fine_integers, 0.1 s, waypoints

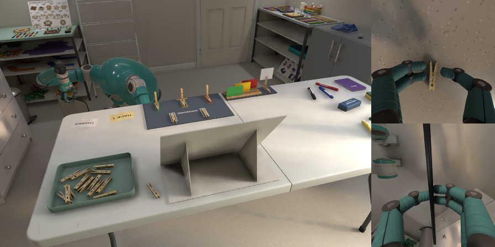R 460 -105 641, -1 0 -100, 100 7 -1, 1, tips 0 -11 129, 12 7 130, -12 7 131. L 442 326 21, 1 0 -100, -92 40 -1, 25, tips 0 22 129, 12 -20 130, -12 -20 131. Base. Camera 1310 1354 1451, -70 -44 -57, -52 86 -3
45976,-10542,64124,-21422,-22923,66,62,0,-1112,12948,1151,669,13034,-1152,650,13071,44218,32627,2052,-17219,26234,-108,2455,0,2161,12943,1152,-2022,13045,-1152,-1985,13081,0,0,0

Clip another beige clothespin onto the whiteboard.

45950,-10540,64221,-21577,-22903,-49,0,0,522,11908,1152,-794,12034,-1151,-1124,11681,44229,32709,1128,-17327,26100,-117,2596,0,2278,12995,1152,-2092,13060,-1152,-2056,13069,28,20,1
